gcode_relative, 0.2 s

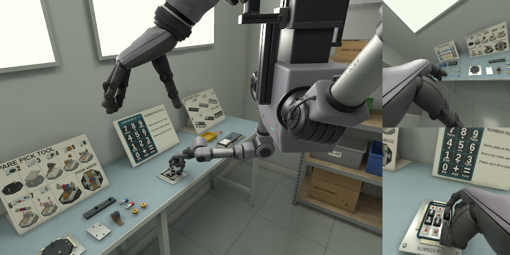R 460 -361 28, 32 27 -91, 67 -74 2, 10, tips 13 29 112, 22 64 110, 5 43 74, -11 40 66, -27 37 59. L 411 317 631, 0 0 -100, -100 0 0, 96, tips 15 12 123, 26 -105 124, 5 -106 125, -16 -106 122, -40 -102 103. Base. Camera 306 742 759, 5 -92 -39, -100 -4 -3

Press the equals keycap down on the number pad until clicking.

T1 G91 G1 X-8.1 Y-11.3 Z10.9 A-2.6 B2.0 C2.1 S11.7
T1 M100 (thumb) 0.8 -0.4 -0.9
